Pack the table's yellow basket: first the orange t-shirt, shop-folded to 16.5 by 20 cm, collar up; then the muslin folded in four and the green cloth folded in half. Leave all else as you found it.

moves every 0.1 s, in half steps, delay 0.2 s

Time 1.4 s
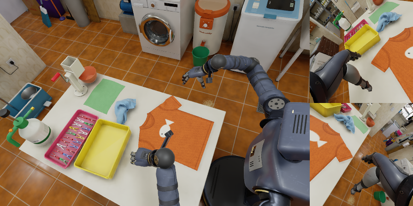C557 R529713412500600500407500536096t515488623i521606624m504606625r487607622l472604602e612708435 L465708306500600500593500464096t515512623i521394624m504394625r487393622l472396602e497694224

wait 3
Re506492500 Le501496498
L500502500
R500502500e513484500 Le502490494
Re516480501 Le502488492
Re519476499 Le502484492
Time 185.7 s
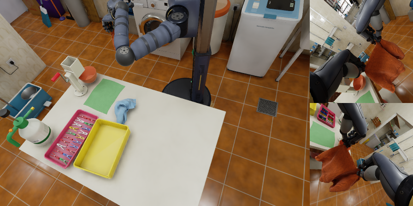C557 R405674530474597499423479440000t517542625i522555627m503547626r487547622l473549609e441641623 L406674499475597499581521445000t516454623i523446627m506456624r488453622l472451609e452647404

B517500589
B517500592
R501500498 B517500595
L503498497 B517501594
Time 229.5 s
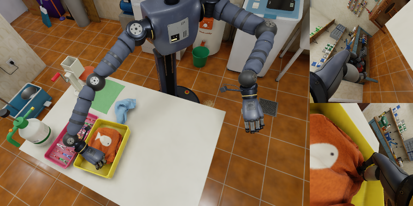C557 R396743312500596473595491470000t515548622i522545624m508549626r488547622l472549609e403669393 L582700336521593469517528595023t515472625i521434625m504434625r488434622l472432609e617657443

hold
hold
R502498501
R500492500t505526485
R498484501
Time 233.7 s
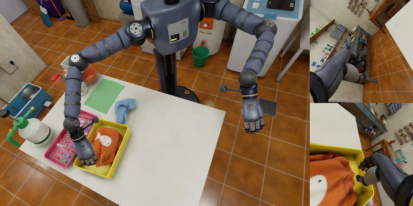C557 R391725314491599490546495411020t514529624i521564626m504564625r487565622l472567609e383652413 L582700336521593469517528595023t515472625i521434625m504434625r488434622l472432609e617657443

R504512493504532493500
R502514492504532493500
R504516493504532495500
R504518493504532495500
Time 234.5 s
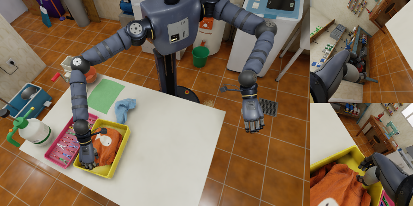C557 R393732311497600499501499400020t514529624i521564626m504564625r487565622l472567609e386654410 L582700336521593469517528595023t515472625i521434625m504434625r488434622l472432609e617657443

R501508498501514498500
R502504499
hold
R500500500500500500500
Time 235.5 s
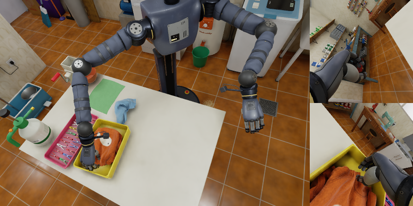C557 R394734310499600500491500400020t514529624i521564626m504564625r487565622l472567609e387656408 L582700336521593469517528595023t515472625i521434625m504434625r488434622l472432609e617657443

R502516494501496498500
R502518494
R501522496500498500500m500501500
R501524498
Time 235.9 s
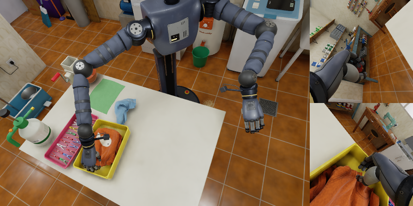C557 R394738309500600500493500400020t514529624i521564626m504564625r487565622l472567609e389658406 L582700336521593469517528595023t515472625i521434625m504434625r488434622l472432609e617657443

R499520498e508504488
R501516498
R500510500500500500500
R499510502
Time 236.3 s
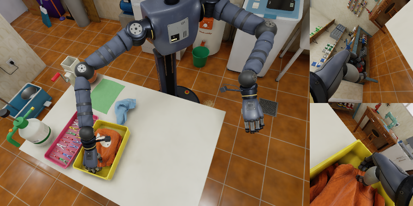C557 R394742308500600500494500400021t514529624i521564626m504565625r487565622l472567609e390659404 L582700336521593469517528595023t515472625i521434625m504434625r488434622l472432609e617657443

hold
Rt501500500
hold
hold
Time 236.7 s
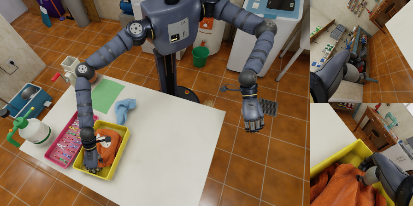C557 R394743308500600500494500400020t515529624i521564626m504565625r487565622l472567609e390659404 L582700336521593469517528595023t515472625i521434625m504434625r488434622l472432609e617657443

R499506502t500504500i500494500m500495500r500494500l500494500
R501508502
R501508504t500504500i500494500m500495500r500494500l500494500
Rt501505500i500493500m500494500r500494500l500494500
R499506502i500494500m500494500r500494500l500494500
R499506502t501504500i500493499m500494499r500494500l500494500
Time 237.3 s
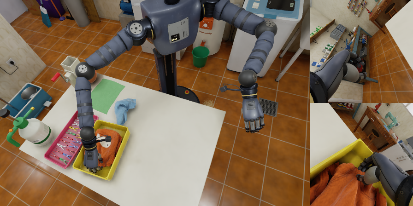C557 R394743309500600500494500400011t514533624i521558626m504560626r487559622l472561609e390659404 L582700336521593469517528595023t515472625i521434625m504434625r488434622l472432609e617657443

R499508502t501505500i500492499m500494500r500494500l501494500
R499508504t500506500m500495500r500494500l501494500
R499506504t501502500i500495499m500495500r500494499l501495500
R499506504t501503499i500498499m500498499
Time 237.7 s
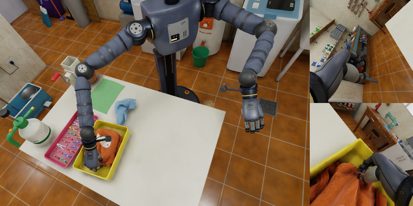C557 R394743309500600500494500400002t514535625i521551626m504553626r487552622l472553610e390659404 L582700336521593469517528595023t515472625i521434625m504434625r488434622l472432609e617657443

R499508504t502517495i499491497m500495498
Rt503529488i498485494m501492496
Rt505538481i498481490m501490494
R500506500t505537481i497480490m501491495
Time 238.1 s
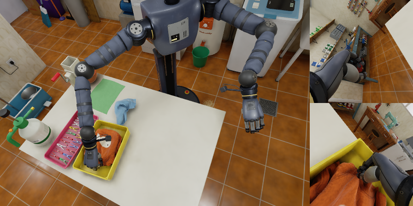C557 R394743310500600500494500400000t515537625i521550625m504550625r487547621l473549610e389659405 L582700336521593469517528595023t515472625i521434625m504434625r488434622l472432609e617657443

Rm501491495
R500504500
hold
Rt505532483
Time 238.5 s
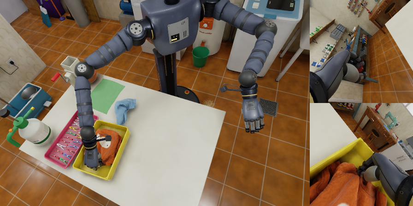C557 R394743310500600500494500400000t515542623i521547625m504550625r487547621l473549610e389659405 L582700336521593469517528595023t515472625i521434625m504434625r488434622l472432609e617657443

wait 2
R500502500
R500498500
R500490500m500489495
R500484500
R499480502
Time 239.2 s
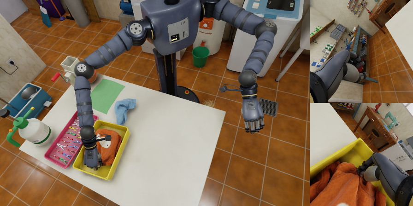C557 R394742310500600500494500400000t515543623i522548625m505550625r487547621l473549610e389658405 L582700336521593469517528595023t515472625i521434625m504434625r488434622l472432609e617657443

R499476504
R500476506
R500480506
R499486504
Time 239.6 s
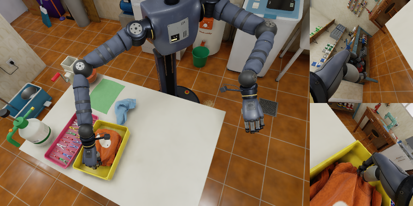C557 R394738311500600500494500400000t516543624i522548625m506550626r487547621l473549610e388656407 L582700336521593469517528595023t515472625i521434625m504434625r488434622l472432609e617657443

R499492504
hold
hold
hold
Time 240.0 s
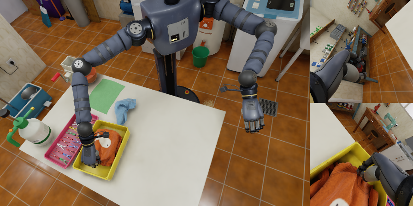C557 R394735311500600500494500400000t516543624i522548625m506550626r487547621l473549610e387655408 L582700336521593469517528595023t515472625i521434625m504434625r488434622l472432609e617657443

hold
R500494500
R499488502
R497482503
R494478505
R493472508
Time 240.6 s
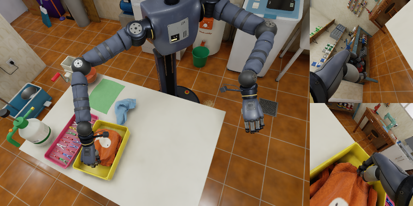C557 R394734312500600500494500400000t516543624i522548625m506550626r487547621l473549610e386655409 L582700336521593469517528595023t515472625i521434625m504434625r488434622l472432609e617657443

R493470508
R493470510
R490470512
R492470514
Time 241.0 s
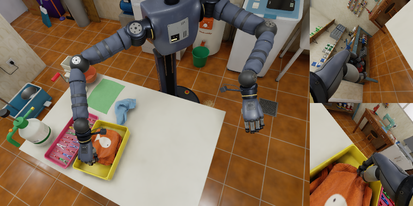C557 R392727313500600500494500400000t516543624i522548625m506550626r487547621l473549610e384652412 L582700336521593469517528595023t515472625i521434625m504434625r488434622l472432609e617657443

R492472514
R492476514
R492480512
R495484511
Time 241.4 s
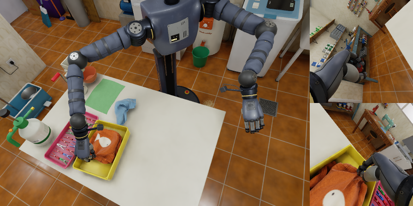C557 R390722316500600500494500400000t516543624i522548625m506550626r487547621l473549610e382650416 L582700336521593469517528595023t515472625i521434625m504434625r488434622l472432609e617657443

R496488507
R499494504
hold
hold
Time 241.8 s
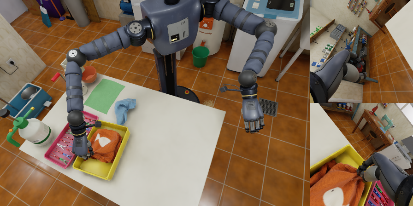C557 R389719318500600500494500400000t516543624i522548625m506550626r487547621l473549610e381649418 L582700336521593469517528595023t515472625i521434625m504434625r488434622l472432609e617657443

hold
R497498503
R494494506
R488490511
R485488516
R480488519
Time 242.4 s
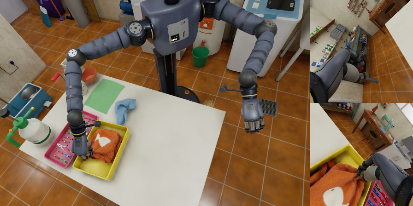C557 R388718319500600500494500400000t516543624i522548625m506550626r487547621l473549610e380648420 L582700336521593469517528595023t515472625i521434625m504434625r488434622l472432609e617657443

R479486521
R481488521
R484490518
R488492513
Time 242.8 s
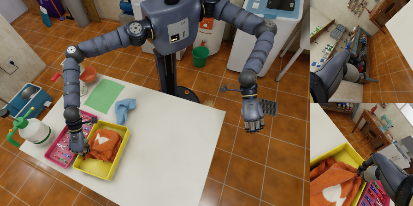C557 R384716323500600500494500400000t516543624i522548625m506550626r487547621l473549610e378646424 L582700336521593469517528595023t515472625i521434625m504434625r488434622l472432609e617657443

R491494510
hold
hold
R500500500
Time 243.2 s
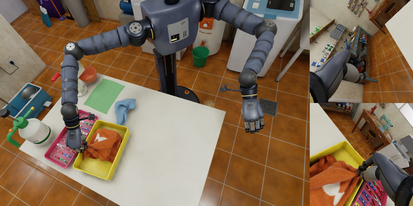C557 R382714326500600500494500400000t516543624i522548625m506550626r487547621l473549610e377645427 L582700336521593469517528595023t515472625i521434625m504434625r488434622l472432609e617657443

hold
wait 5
R505488504496500501500
R510474507494498500500
R513458512489496501500
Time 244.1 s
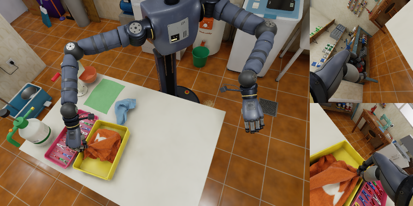C557 R382714326500600499494499400000t516543624i522548625m506550626r487547621l473549610e377645427 L582700336521593469517528595023t515472625i521434625m504434625r488434622l472432609e617657443

R518444516485494500500e488492538
R522430517483492501500
R524422518481492501500
R524420518479490500500
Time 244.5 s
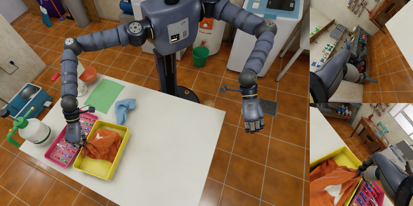C557 R386702328500599489498489401000t515543624i522548625m506550626r487547621l473549610e375643435 L582700336521593469517528595023t515472625i521434625m504434625r488434622l472432609e617657443

R523420515477488499500
R523418513478486497500
R521420513478484497500
R519420512476484497500
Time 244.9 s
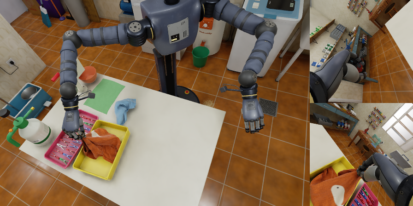C557 R391685331501596473506473404000t515543624i522548625m506550626r487547621l473549610e373640445 L582700336521593469517528595023t515472625i521434625m504434625r488434622l472432609e617657443

R517418513478484496500e496514532
R513416512480484496500
R509418511480484496500
R508418509483484495500
